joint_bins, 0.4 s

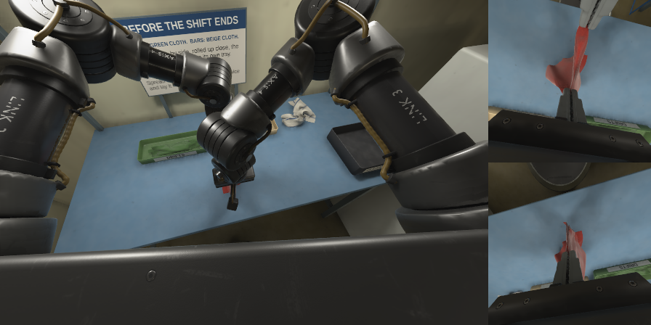R joints 106 -12 -111 124 -69 -12 34, 362 19 171, 23 5 -97, -18 98 1, 2. L joints 105 3 -118 98 -60 15 14, 480 40 169, -6 -1 -100, -17 98 0, 2. Torso joints 838. Base. Head -3 57. Camera 120 -3 671, 54 -3 -84, -5 -100 0

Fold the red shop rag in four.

119 130 120 114 132 122 112 0 123 125 118 115 136 127 119 0 128 128 128 128 128 128
